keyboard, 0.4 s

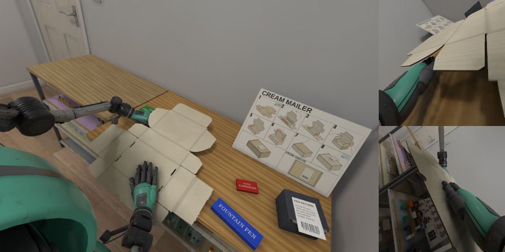R -69 647 385, 19 76 61, -29 -55 78, 30, tips 55 104 74, 27 144 96, 4 154 102, -17 144 97, -40 123 85. L -103 626 710, 44 90 1, -90 44 0, 30, tips 55 -104 74, 27 -143 97, 4 -153 102, -18 -145 98, -39 -120 88. Base. Camera 1354, 9 62 78, 99 -14 0

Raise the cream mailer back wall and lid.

R> a10 s13 k15 j10 thumb 0 1 0 middle 0 -1 0 ring 0 0 1 L> d5 r13 s3 e3 x1
